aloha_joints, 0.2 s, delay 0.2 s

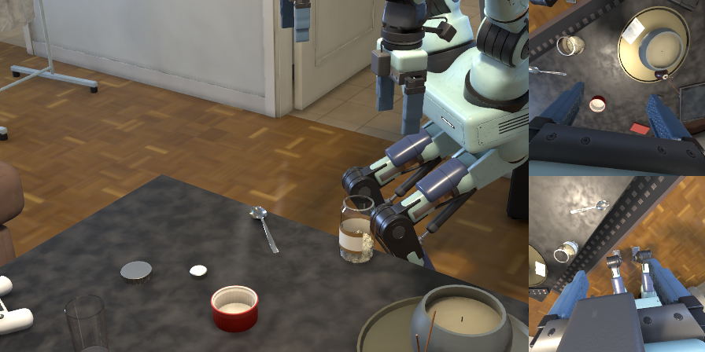R joints -41 31 -2 70 -22 83 40, 361 42 435, 0 0 -100, 0 -100 0, 94. L joints 26 13 -5 67 -10 79 -32, 320 490 413, 0 0 -100, 0 100 0, 94. Torso joints 142. Camera 832 1562 931, -22 -85 -47, -96 26 -2
[0.445, 0.231, -0.092, 1.167, -0.169, 1.387, -0.565, 1.00, -0.716, 0.537, -0.038, 1.224, -0.383, 1.448, 0.707, 1.00, 0.142]

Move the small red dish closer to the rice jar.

[0.429, 0.214, -0.122, 1.204, -0.152, 1.353, -0.576, 1.00, -0.727, 0.520, -0.046, 1.262, -0.391, 1.418, 0.718, 1.00, 0.102]
